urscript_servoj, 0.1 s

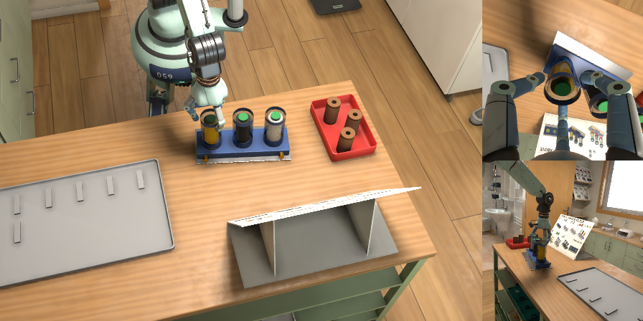R joints -26 14 104 -5 55 -68, 407 197 150, 1 0 -100, -10 99 0, 64, tips 0 -40 147, 35 20 147, -35 20 147. Torso joints 269. Base. Camera 1308 361 1276, -56 -5 -83, -10 99 1
servoj([-0.4524, 0.2387, 1.8129, -0.0786, 0.9550, -1.1784])
rq_move(140)
set_thumb([0.000, -0.040, 0.147])
set_index([0.035, 0.020, 0.147])
set_middle([-0.035, 0.020, 0.147])
set_torso([0.269])
set_base([0.000, 0.000, 0.0000])

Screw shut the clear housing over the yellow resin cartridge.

servoj([-0.4528, 0.2397, 1.8113, -0.0797, 0.9578, -1.6951])
